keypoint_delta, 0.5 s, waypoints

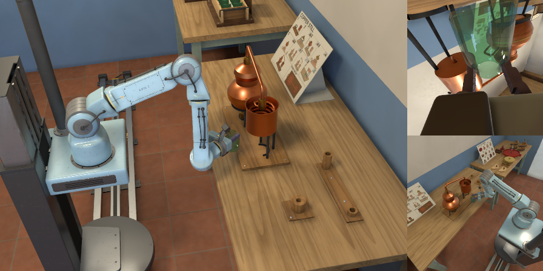R 64 1086 1359, 68 7 73, -73 0 68, 41. Base. Camera 1176, -3 62 78, 100 6 0

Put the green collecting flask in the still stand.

R548504505519500458550500461
